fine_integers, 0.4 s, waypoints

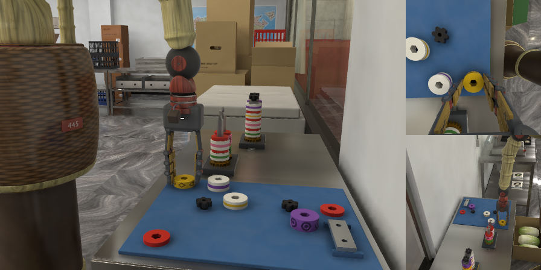R 439 140 37, 0 0 -100, -93 -37 0, 52. Base. Camera 935 -570 361, -51 82 -25, 85 53 0
43941,13979,3724,25994,-17578,49,5195,0,0,0

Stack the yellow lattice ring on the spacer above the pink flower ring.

43612,20318,17539,26044,-17642,4,4295,2,-6,0
